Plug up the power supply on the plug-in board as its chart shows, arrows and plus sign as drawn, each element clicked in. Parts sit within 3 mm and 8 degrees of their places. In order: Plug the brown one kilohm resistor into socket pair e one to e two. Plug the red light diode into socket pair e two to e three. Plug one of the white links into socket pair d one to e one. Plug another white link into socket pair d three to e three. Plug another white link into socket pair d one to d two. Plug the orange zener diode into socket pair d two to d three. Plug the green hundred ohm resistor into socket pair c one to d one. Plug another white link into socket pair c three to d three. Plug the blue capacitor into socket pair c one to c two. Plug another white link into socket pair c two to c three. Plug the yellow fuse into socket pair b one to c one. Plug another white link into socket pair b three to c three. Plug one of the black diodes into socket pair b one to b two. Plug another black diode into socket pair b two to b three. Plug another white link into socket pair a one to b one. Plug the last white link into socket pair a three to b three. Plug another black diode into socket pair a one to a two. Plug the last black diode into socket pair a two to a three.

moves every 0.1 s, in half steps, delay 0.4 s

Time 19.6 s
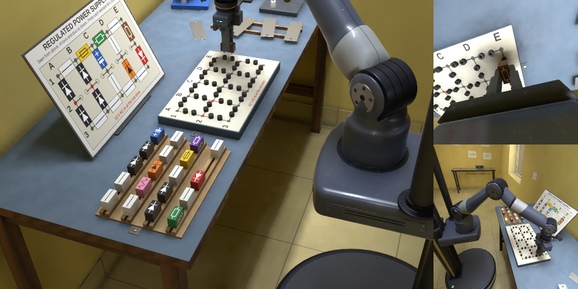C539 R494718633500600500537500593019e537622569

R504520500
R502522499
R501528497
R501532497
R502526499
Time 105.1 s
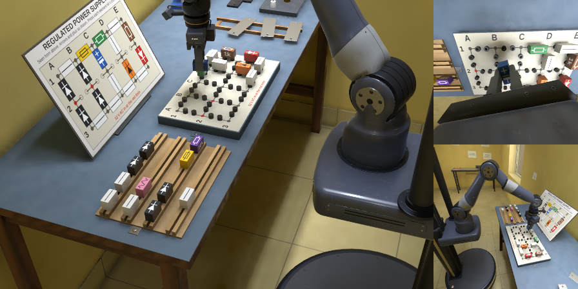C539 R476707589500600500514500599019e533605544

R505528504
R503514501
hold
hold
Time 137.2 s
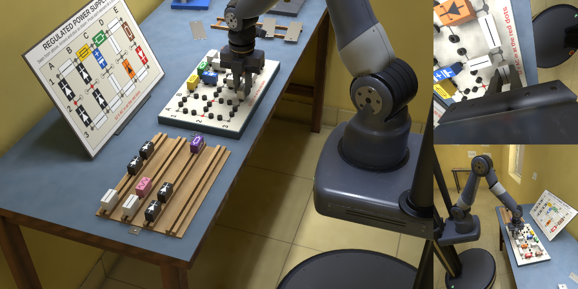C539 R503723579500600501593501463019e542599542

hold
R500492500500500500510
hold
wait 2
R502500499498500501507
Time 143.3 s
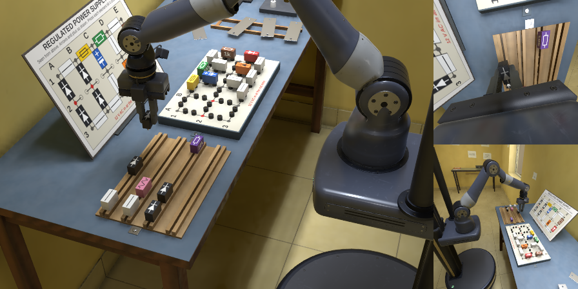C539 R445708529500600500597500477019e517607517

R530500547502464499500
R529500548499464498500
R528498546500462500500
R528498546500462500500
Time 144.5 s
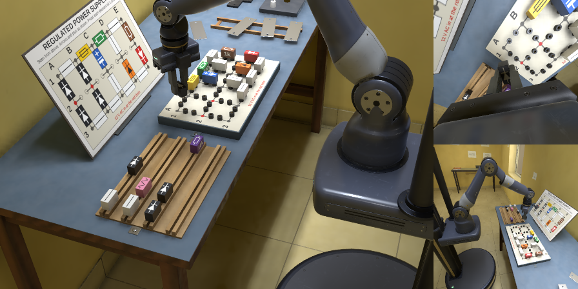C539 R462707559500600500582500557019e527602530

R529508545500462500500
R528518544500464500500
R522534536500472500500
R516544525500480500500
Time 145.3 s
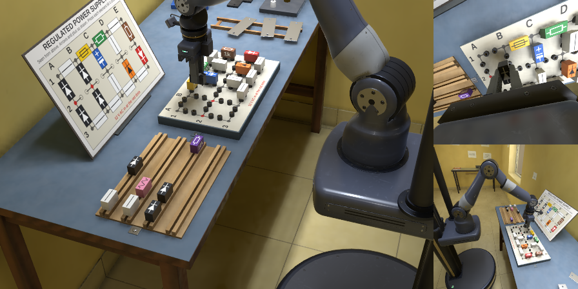C539 R473712579500600500540500592019e531604539

hold
hold
hold
hold
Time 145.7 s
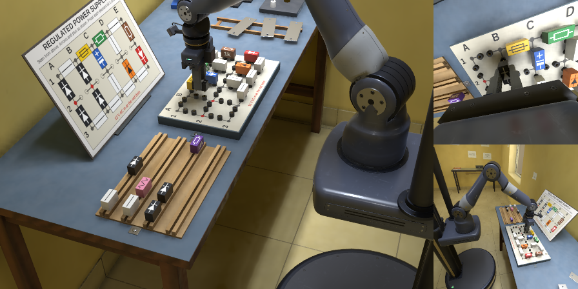C539 R474718581500600500537500593019e529607542

hold
R499500498
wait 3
R502506499
R501516497
R499522498
R500522500
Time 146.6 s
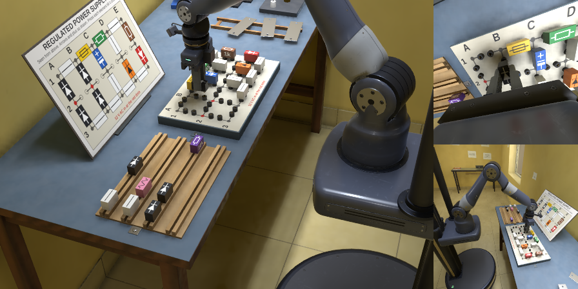C539 R474718580500600500537500593019e529607542

R502526499
R502530499
R502526499
R502524499
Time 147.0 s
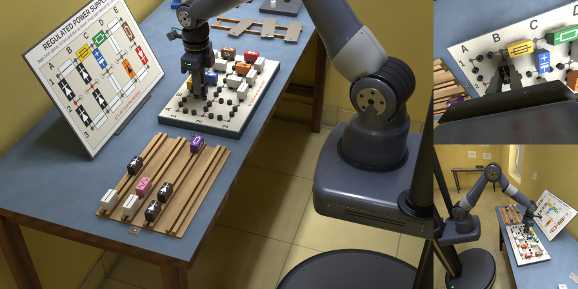C539 R474721580500600500537500593019e527608543

R502510499
R502494499
R502492499
hold
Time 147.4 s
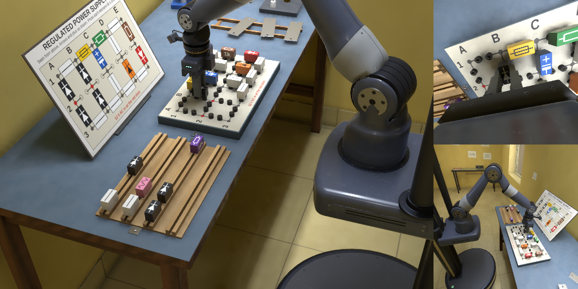C539 R474723580499600500537500593019e526609544

hold
R502492499499500498510
hold
hold
hold
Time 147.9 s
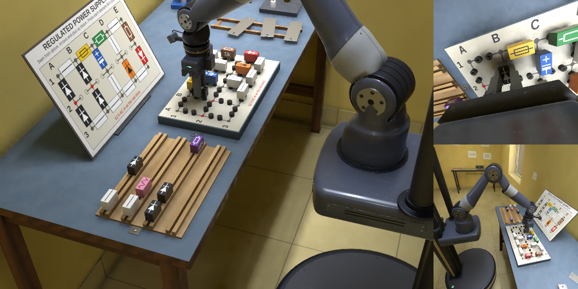C539 R474723580499600500537500593019e527609543

R502494499500500500507
R502482499
R500464496500502500500
R497446490500506500500
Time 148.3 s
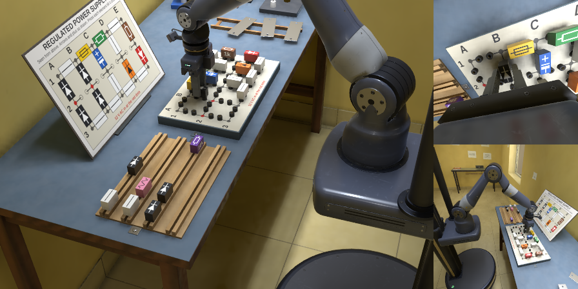C539 R474722580500600500537500593029e527609543

R489444476500514500500
R480460459500526500500
R473478446500534500500
R470490441500536500500
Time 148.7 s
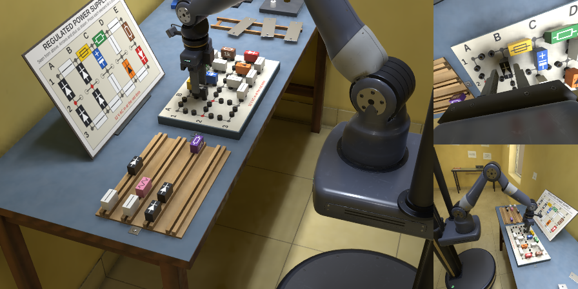C539 R473718580500600500537500593036e528607542

R470498441500538500500
R469500439500540500500
R469500439500538500500
R469500439501538502500
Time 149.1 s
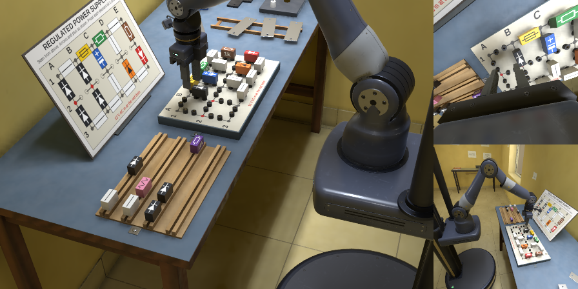C539 R469709572500600500553500585036e530603536

R467500440501538502500
R469498439500538500500
R469498439498540501500
R469498439499540503500
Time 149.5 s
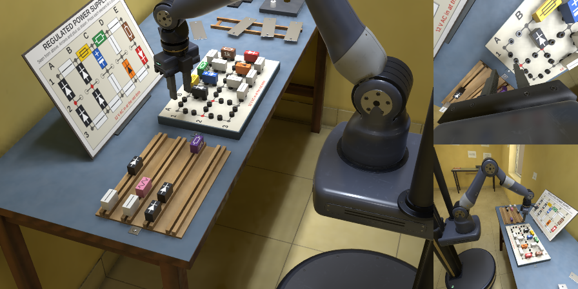C539 R462709557500600500577500564036e526603530

R470498441500538500500
R470498441500538500500
R467500440500540500500
R469500439499538503500
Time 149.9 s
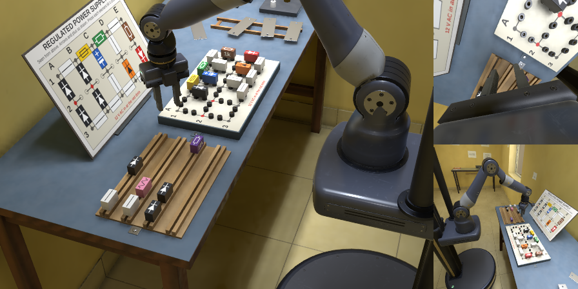C539 R454709544500600500592500539036e523604524

R469500439499538503500
R470500441500538500500
R468504442500538500500
R470510441498540501500
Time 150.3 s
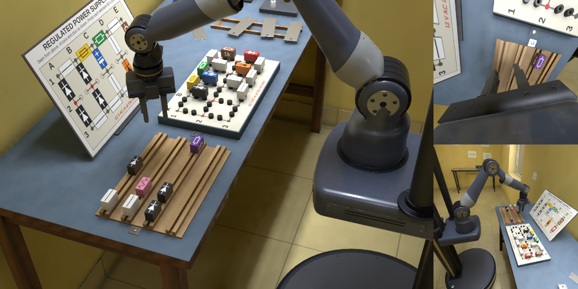C539 R447709531500600501599500511036e519606519

R473520446498536501500
R478534455501528502500
R485538469501520502500
R494532485
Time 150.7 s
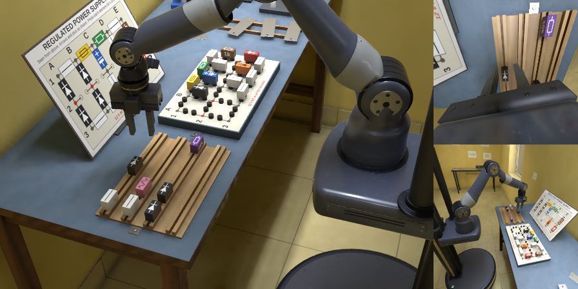C539 R440710518500600500598500482036e515609513

R498520496498502501500
hold
hold
hold
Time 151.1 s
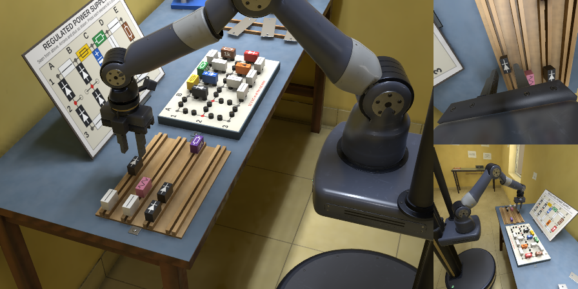C539 R436718509500600501593500464036e509615508

hold
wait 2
R504498503
hold
hold
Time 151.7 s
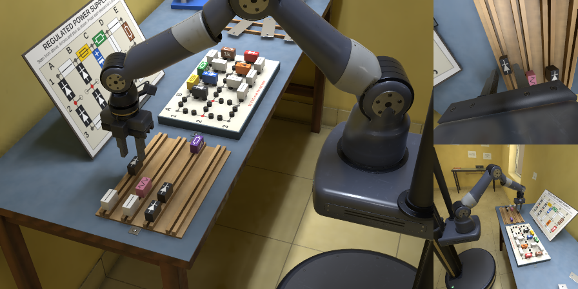C539 R436720509500600500593500464036e508616508

hold
R503514501
R503532501500500500492
R503540501
R503536501
R504520500
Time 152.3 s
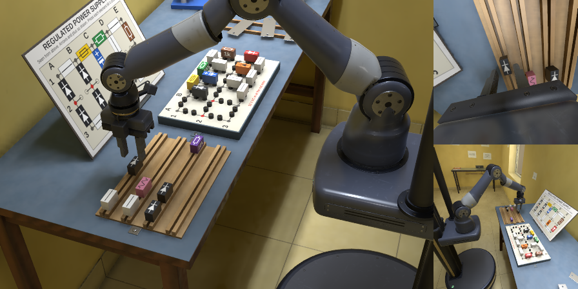C539 R436720509500600500593500464036e508616508

hold
R503498501
R503498501500500500482
hold
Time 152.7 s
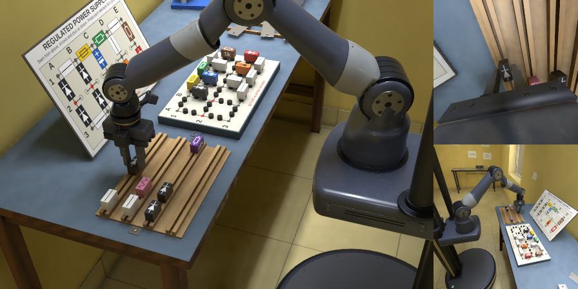C539 R436726509500600500593500464028e505619508

hold
hold
R501496502
R501486502
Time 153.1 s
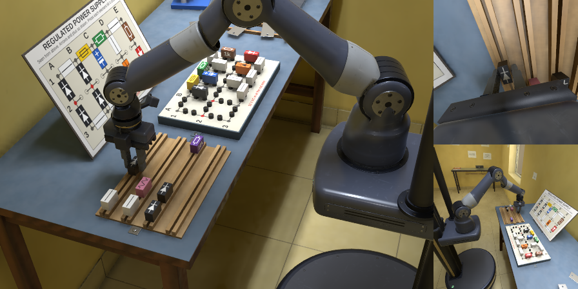C539 R436728509500600500593500464028e505620508

R503472501
R504448503
R507430505500498500500
R515420515500490500500
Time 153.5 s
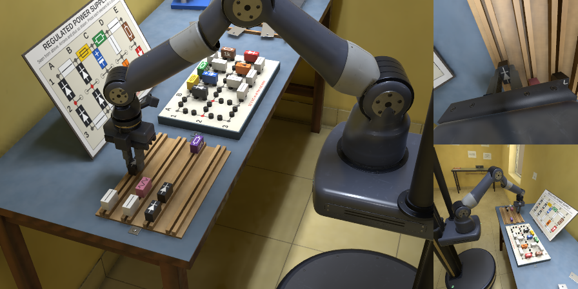C539 R436728509500600500593500464019e505620508

R525426525500482500500
R535448540500474500500
R545474549500468500500
R549490553500462500500
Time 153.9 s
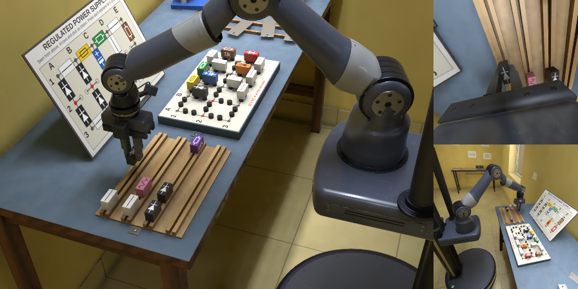C539 R436720509500600500593500464019e509615509

R548496554500462500500
R549498556499462498500
R550498555499462498500
R550498555500462500500
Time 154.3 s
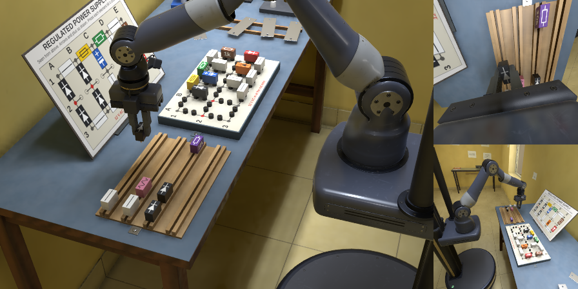C539 R443707517500600500598500482019e517607512

R549498553502462499500
R549498556502462499500
R548500554500462500500
R549500556500462500500
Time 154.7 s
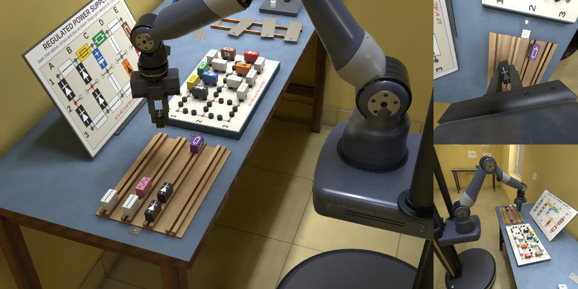C539 R453707529500600499599500511019e524602517

R548498554500462500500
R549498553500462500500
R550498555500462500500
R548498554502462499500
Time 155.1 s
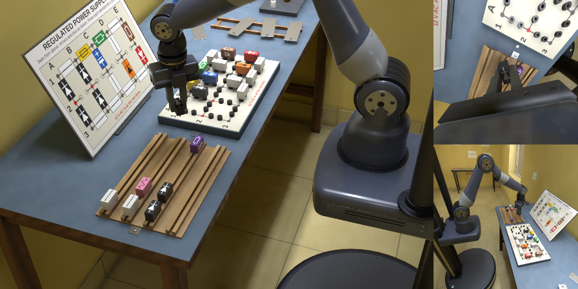C539 R462707539500600500594500535019e530599521

R549500553502462499500
R549500553500462500500
R549500553500462500500
R547506552500464500500
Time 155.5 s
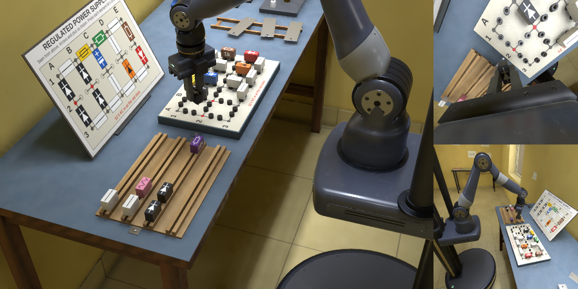C539 R473707553499600500578501563019e535596526

R543516549499466498500
R534534538501472497500
R523546526502480499500
R512542514501490502500
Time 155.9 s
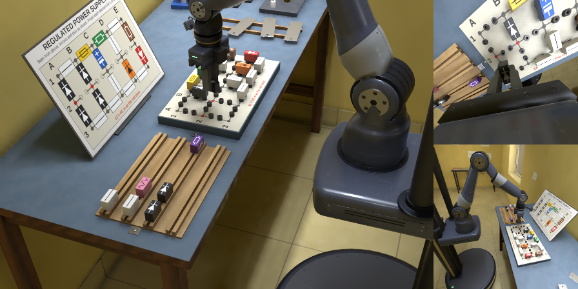C539 R482707563499600500560500580019e540595530

R507530505500496500500
R503514501
hold
hold
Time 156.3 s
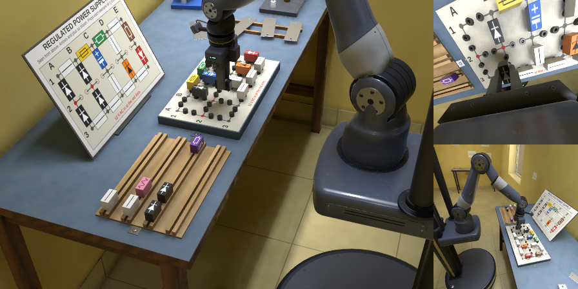C539 R491714573500600500538500592019e540597536

hold
R500506500
R500514500
R500520500
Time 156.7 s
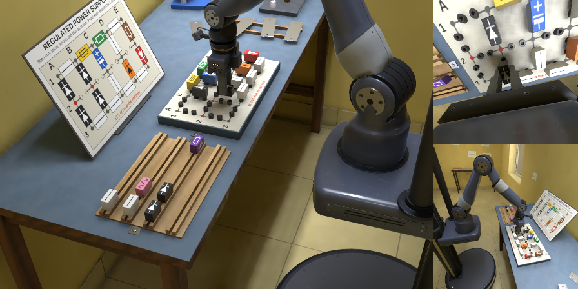C539 R491718573500600500537500593019e538599537

R500524500
R502528499
R503530501
R503526501
R503524501
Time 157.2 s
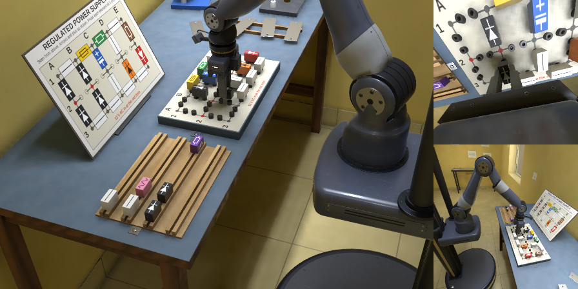C539 R491720574500600500537500593019e537600538

R503510501
R503494501
R503492501
hold
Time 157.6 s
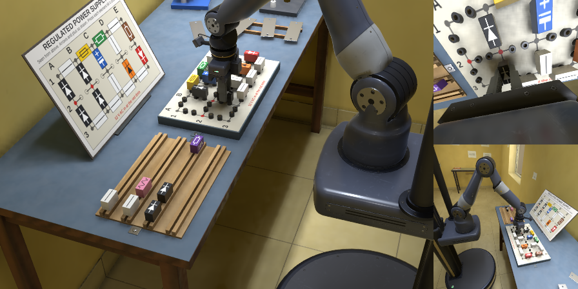C539 R491723573499600500537500593019e536601540

R503490501
hold
R503490501499500498510
hold
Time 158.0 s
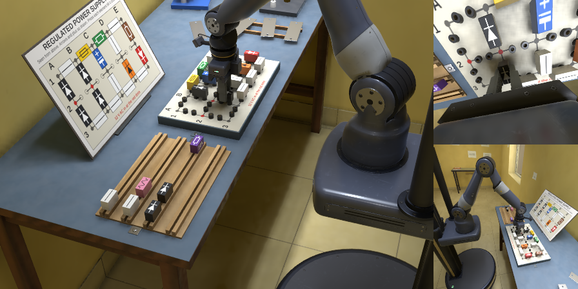C539 R491723573499600500537500593019e536601539

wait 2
R502500499500500500507
R502490499
R499476498
R497458495500502500500
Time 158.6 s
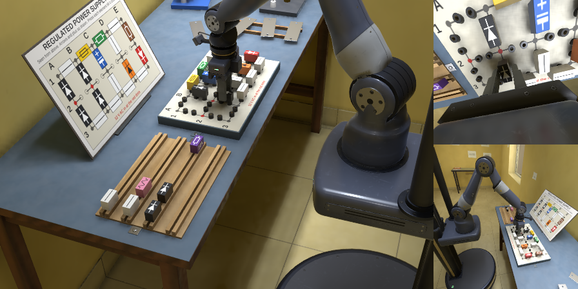C539 R491721574500600500537500593029e537600539

R492446486500506500500
R481452469500514500500
R468468454500522500500
R456484440500530500500
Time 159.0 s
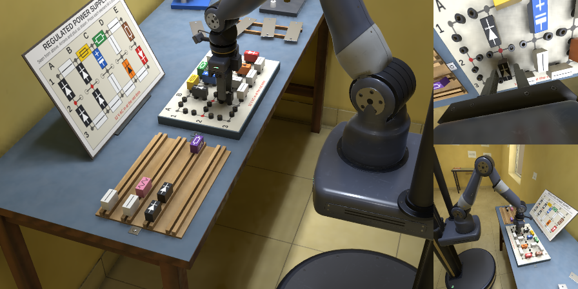C539 R491719574500600500537500593036e538599538

R450494429500534500500
R448500426500536500500
R445500425500538500500
R445500425500538500500
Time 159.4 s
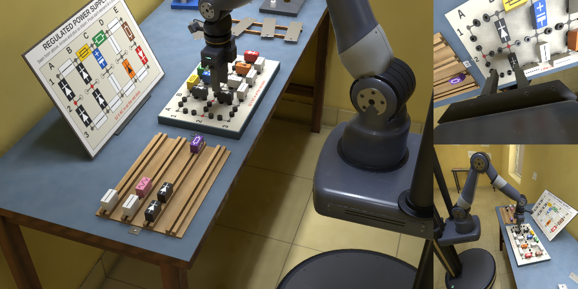C539 R488711569500600500544500590036e540596532

R447500424498538501500
R448498426499536503500
R445498425499536503500
R447500424500538500500
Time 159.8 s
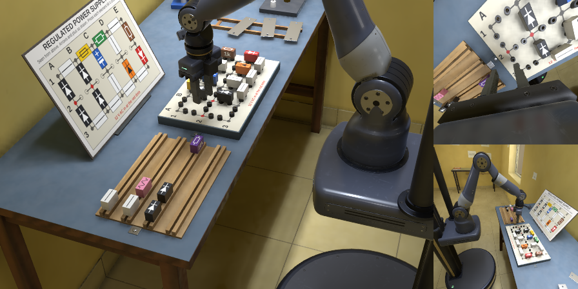C539 R476709552500600501568499574036e535596525

R448500426500538500500
R446498427498536501500
R445498425498536501500
R448500426501538502500
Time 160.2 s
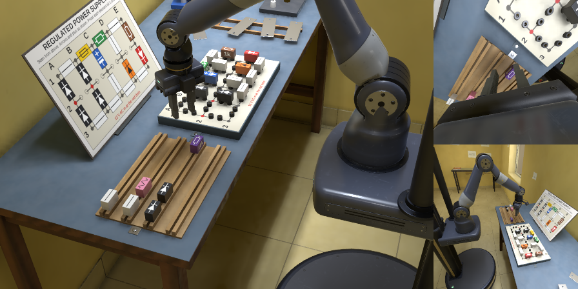C539 R464709535500600500585500552036e529599519

R447500424501538502500
R445498425499536503500
R445498425498536501500
R448498426498538501500
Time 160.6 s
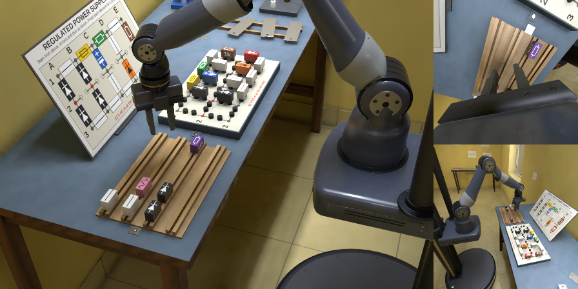C539 R452709518500600500596500527036e522603512

R448500426500538500500
R449506428501536502500
R451516431499534503500
R461528446498528501500
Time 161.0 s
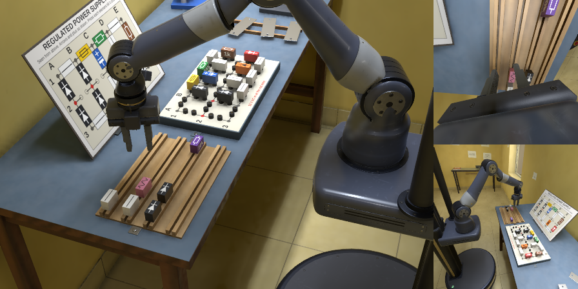C539 R440709502500600500600500499036e514610505

R473538463498520501500
R487536480
R496526493501504502500
R500512500
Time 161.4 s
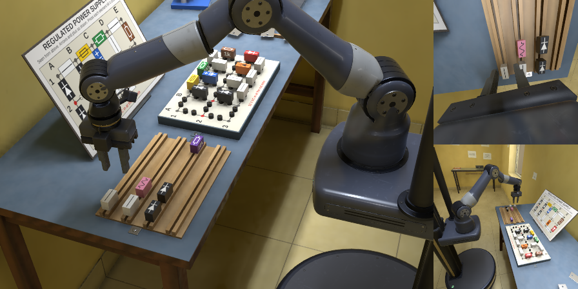C539 R429711486500600501596500472036e506619497

hold
R503498501
hold
R503500501
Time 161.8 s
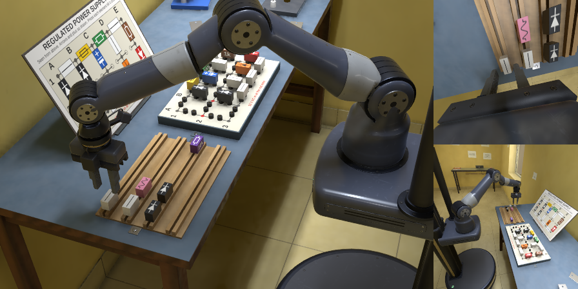C539 R424719480500600500593500463036e501627494

R503514501
R503532501498500501492
R503540501
R503536501500500500500
R503520501
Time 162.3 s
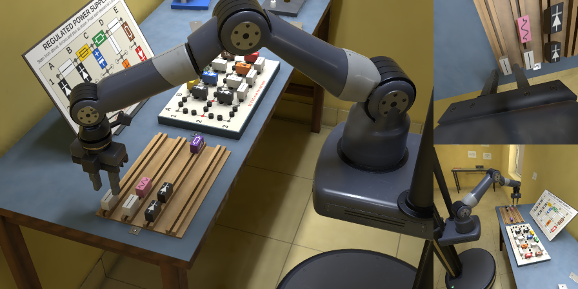C539 R424719480500600501593500463036e501627494

hold
R503498501
R503498501500500500482
hold
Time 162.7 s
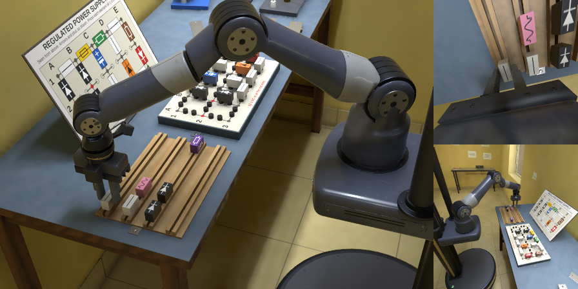C539 R425727480500600500593500463028e499630494

hold
hold
R503496501
R503486501
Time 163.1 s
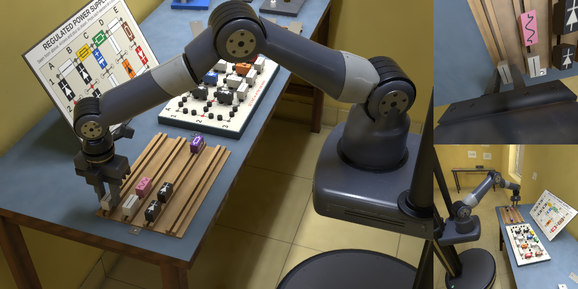C539 R425728480500600500593500463022e499631493

R503472501
R502446504
R504424507
R510418522
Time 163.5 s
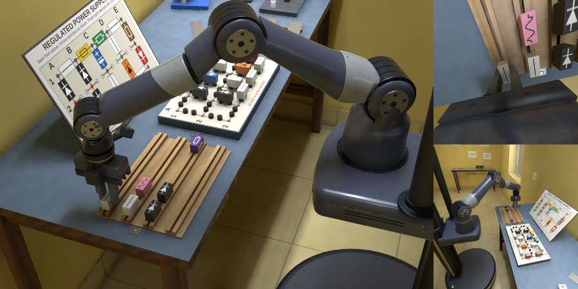C539 R425728480500600500593500463019e499631493

R518428538
R525452559
R532476576
R538492591
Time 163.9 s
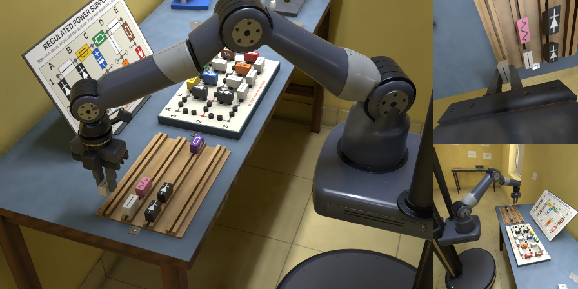C539 R425715481500600500593500463019e502626494

R544496601
R546498605
R544498606
R544498606
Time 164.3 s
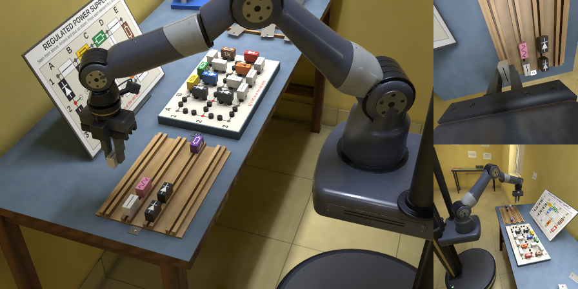C539 R430707495500600500593500463019e508617500

R544498606
R543498604
R545500603
R545498603
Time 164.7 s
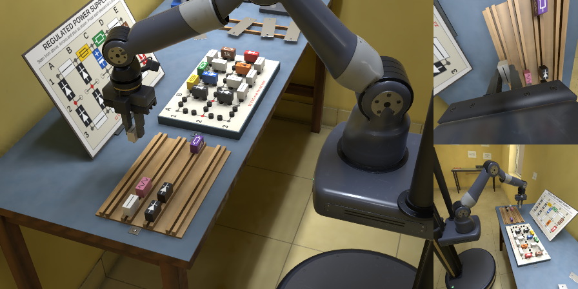C539 R439707517500600500593500463019e514610511

R543498604
R543498604
R542500602
R542504598500500500500
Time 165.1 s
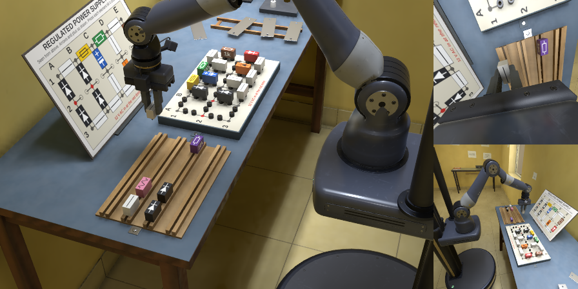C539 R448707540500600500593500463019e519606521

R538512586
R527530563
R518544541
R510544522
